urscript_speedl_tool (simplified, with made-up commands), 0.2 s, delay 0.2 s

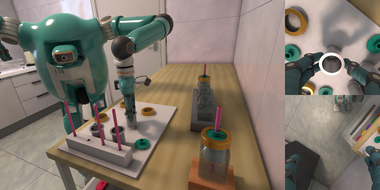R -507 35 474, 0 100 0, 97 0 25, 126, tips 0 -75 146, 12 74 147, -12 74 147. L -66 275 497, 0 100 0, 8 0 -100, 34, tips 0 27 146, 12 -25 147, -12 -25 147. Base. Camera 337, -3 38 93, 100 8 0

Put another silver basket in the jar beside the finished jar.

right: speedl(in_tool([0.000, 0.000, 0.000, 0.00, 0.00, 0.00]), a=5)
right: rq_move(0)
right: set_thumb([0.000, 0.000, 0.000])
right: set_index([0.000, 0.000, 0.000])
right: set_middle([0.000, 0.000, 0.000])
left: speedl(in_tool([0.003, -0.001, -0.002, 0.00, 0.00, 0.00]), a=5)
left: rq_move(219)
left: set_thumb([0.000, -0.008, 0.000])
left: set_index([0.000, 0.000, 0.000])
left: set_middle([0.000, 0.000, 0.000])
set_base([0.000, 0.000, 0.00])
